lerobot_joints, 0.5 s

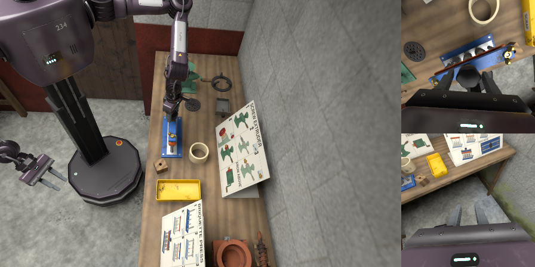R joints 16 92 -82 130 20 -21 -119, 354 -266 216, 66 26 -71, 38 -93 0, 31. L joints 84 63 -111 110 -65 -11 -29, 397 292 205, 0 0 -100, 29 -96 0, 66. Torso joints 930. Base. Camera 906 -224 1162, -30 47 -83, 73 67 12
{"right_j1.pos": 16.0, "right_j2.pos": 91.7, "right_j3.pos": -82.4, "right_j4.pos": 130.1, "right_j5.pos": 20.1, "right_j6.pos": -21.0, "right_j7.pos": -118.6, "right_grip.pos": 28, "left_j1.pos": 84.0, "left_j2.pos": 63.5, "left_j3.pos": -111.2, "left_j4.pos": 109.5, "left_j5.pos": -65.4, "left_j6.pos": -11.4, "left_j7.pos": -29.3, "left_grip.pos": 60, "t1.pos": 930.1, "forward.pos": 0.0, "left.pos": 0.0, "turn_left.pos": 0.0}

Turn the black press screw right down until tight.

{"right_j1.pos": 16.1, "right_j2.pos": 92.1, "right_j3.pos": -82.3, "right_j4.pos": 130.4, "right_j5.pos": 19.9, "right_j6.pos": -21.1, "right_j7.pos": -118.4, "right_grip.pos": 28, "left_j1.pos": 80.1, "left_j2.pos": 64.0, "left_j3.pos": -105.9, "left_j4.pos": 109.3, "left_j5.pos": -67.8, "left_j6.pos": -12.2, "left_j7.pos": 30.4, "left_grip.pos": 60, "t1.pos": 928.2, "forward.pos": 0.0, "left.pos": 0.0, "turn_left.pos": 0.0}
